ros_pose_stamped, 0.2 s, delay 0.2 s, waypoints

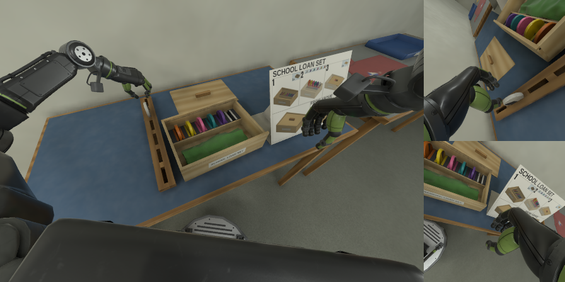R 345 -230 227, -21 -6 -98, 95 20 -22, 34, tips 15 23 124, 21 71 125, 4 71 125, -13 72 122, -28 74 109. L 576 366 145, 25 13 -96, -50 86 -1, 25, tips 15 -27 124, 24 -67 125, 6 -67 125, -10 -40 66, -21 -39 60. Base. Camera 95 9 518, 59 6 -81, 11 -99 0
right_pose: {position: {x: 0.3445, y: -0.2303, z: 0.2270}, orientation: {x: -0.625, y: -0.773, z: 0.088, w: 0.064}}
right_gripper: {position: 0.0335}
right_thumb: {thumb_x: 0.0152, thumb_y: 0.0227, thumb_z: 0.1243}
right_index: {index_x: 0.0208, index_y: 0.0709, index_z: 0.1251}
right_middle: {middle_x: 0.0044, middle_y: 0.0715, middle_z: 0.1249}
right_ring: {ring_x: -0.0126, ring_y: 0.0718, ring_z: 0.1217}
right_little: {little_x: -0.0280, little_y: 0.0743, little_z: 0.1092}
left_pose: {position: {x: 0.5757, y: 0.3660, z: 0.1447}, orientation: {x: -0.258, y: 0.955, z: 0.032, w: 0.140}}
left_gripper: {position: 0.0252}
left_thumb: {thumb_x: 0.0147, thumb_y: -0.0269, thumb_z: 0.1244}
left_index: {index_x: 0.0242, index_y: -0.0669, index_z: 0.1251}
left_middle: {middle_x: 0.0061, middle_y: -0.0674, middle_z: 0.1254}
left_ring: {ring_x: -0.0097, ring_y: -0.0403, ring_z: 0.0659}
left_little: {little_x: -0.0213, little_y: -0.0391, little_z: 0.0597}
base: {forward: 0.0000, left: 0.0000, turn_left: 0.000}

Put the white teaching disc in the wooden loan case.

right_pose: {position: {x: 0.3444, y: -0.2312, z: 0.2266}, orientation: {x: -0.626, y: -0.772, z: 0.088, w: 0.064}}
right_gripper: {position: 0.0337}
right_thumb: {thumb_x: 0.0153, thumb_y: 0.0223, thumb_z: 0.1243}
right_index: {index_x: 0.0209, index_y: 0.0704, index_z: 0.1252}
right_middle: {middle_x: 0.0043, middle_y: 0.0713, middle_z: 0.1248}
right_ring: {ring_x: -0.0126, ring_y: 0.0722, ring_z: 0.1218}
right_little: {little_x: -0.0279, little_y: 0.0742, little_z: 0.1092}
left_pose: {position: {x: 0.5801, y: 0.3831, z: 0.1423}, orientation: {x: -0.258, y: 0.955, z: 0.035, w: 0.141}}
left_gripper: {position: 0.0243}
left_thumb: {thumb_x: 0.0149, thumb_y: -0.0267, thumb_z: 0.1245}
left_index: {index_x: 0.0242, index_y: -0.0660, index_z: 0.1251}
left_middle: {middle_x: 0.0061, middle_y: -0.0666, middle_z: 0.1253}
left_ring: {ring_x: -0.0097, ring_y: -0.0404, ring_z: 0.0660}
left_little: {little_x: -0.0211, little_y: -0.0391, little_z: 0.0597}
base: {forward: 0.0000, left: 0.0002, turn_left: 0.000}
